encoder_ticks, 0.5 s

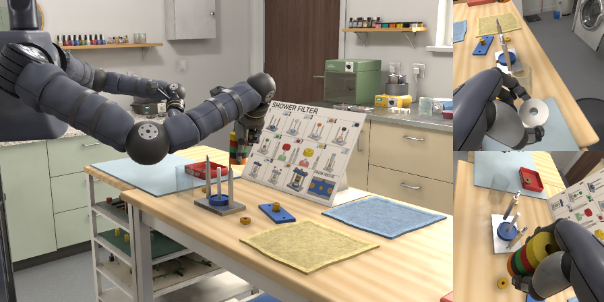R joints 58 26 -38 72 84 -95 -50, 579 -147 1042, -14 1 -99, 10 99 0, 35, tips 18 20 124, 22 71 125, 6 71 125, -10 43 56, -22 42 51. L joints 50 66 -62 96 121 -71 -36, 416 253 994, -47 -24 -85, -45 89 0, 26, tips 15 -18 125, 15 -74 125, 7 -44 63, -10 -42 56, -22 -41 51. Torso joints 784. Base. Camera 290 -1450 1370, 19 96 -23, 98 -20 -2
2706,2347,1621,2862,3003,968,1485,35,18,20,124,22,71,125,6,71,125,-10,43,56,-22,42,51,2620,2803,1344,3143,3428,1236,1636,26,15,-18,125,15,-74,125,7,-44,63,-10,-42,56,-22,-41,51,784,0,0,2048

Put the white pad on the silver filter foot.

2706,2348,1621,2864,3003,967,1486,21,19,61,108,20,48,117,5,50,116,-10,43,56,-21,41,51,2707,2705,1347,3139,3388,1214,1769,10,16,-28,123,16,-64,124,7,-45,63,-10,-42,56,-21,-41,52,784,0,0,2048
